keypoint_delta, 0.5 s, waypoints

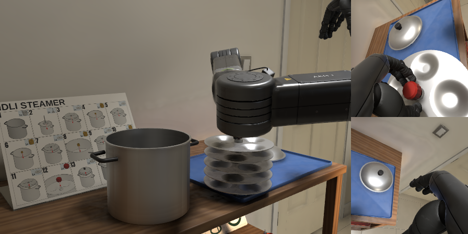R 480 -56 1060, 0 100 0, -33 0 95, 96, tips 15 -12 123, 21 106 124, 4 106 125, -13 107 122, -28 104 102. L 178 222 963, -1 100 -2, -38 -2 -92, 36, tips 15 -23 124, 25 -74 126, 6 -73 124, -10 -43 56, -22 -42 51. Base. Camera 403, 0 18 98, 100 0 0

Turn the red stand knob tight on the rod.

R500500500499500500500500500 L501499498558500507446498503t500502500m500500501r500502509l501502508 B500500500
